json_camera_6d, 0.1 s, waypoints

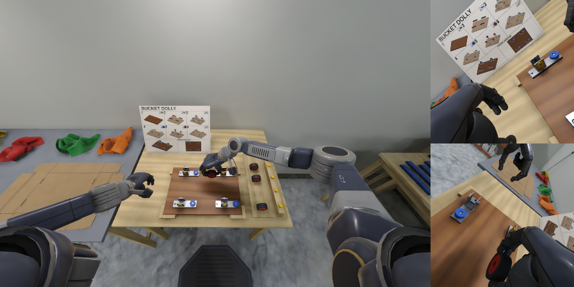R -18 152 735, 0 66 75, -100 -1 1, 44, tips 15 17 124, 24 76 125, 6 77 125, -10 43 56, -22 42 51. L -301 204 644, 0 66 75, 0 75 -66, 42, tips 15 -18 124, 24 -75 125, 6 -76 125, -10 -40 66, -21 -40 59. Base. Head 0 49. Camera 757, 0 -66 -75
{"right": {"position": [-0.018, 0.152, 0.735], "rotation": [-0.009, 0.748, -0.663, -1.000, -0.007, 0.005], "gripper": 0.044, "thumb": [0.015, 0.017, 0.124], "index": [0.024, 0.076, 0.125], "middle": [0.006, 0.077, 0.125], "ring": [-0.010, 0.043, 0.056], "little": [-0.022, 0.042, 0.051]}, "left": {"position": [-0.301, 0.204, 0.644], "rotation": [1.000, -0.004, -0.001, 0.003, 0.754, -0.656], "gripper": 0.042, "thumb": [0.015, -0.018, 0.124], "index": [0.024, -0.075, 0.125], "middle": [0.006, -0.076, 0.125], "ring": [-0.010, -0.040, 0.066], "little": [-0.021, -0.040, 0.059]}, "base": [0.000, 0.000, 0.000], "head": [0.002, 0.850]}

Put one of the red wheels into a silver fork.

{"right": {"position": [-0.050, 0.143, 0.741], "rotation": [-0.002, 0.757, -0.653, -1.000, -0.005, -0.003], "gripper": 0.030, "thumb": [0.016, 0.037, 0.120], "index": [0.023, 0.065, 0.124], "middle": [0.006, 0.066, 0.122], "ring": [-0.011, 0.043, 0.056], "little": [-0.021, 0.041, 0.052]}, "left": {"position": [-0.300, 0.204, 0.644], "rotation": [1.000, -0.004, -0.001, 0.003, 0.754, -0.656], "gripper": 0.042, "thumb": [0.015, -0.018, 0.124], "index": [0.024, -0.075, 0.125], "middle": [0.006, -0.076, 0.125], "ring": [-0.010, -0.040, 0.066], "little": [-0.021, -0.040, 0.059]}, "base": [0.000, 0.000, -0.001], "head": [0.000, 0.849]}
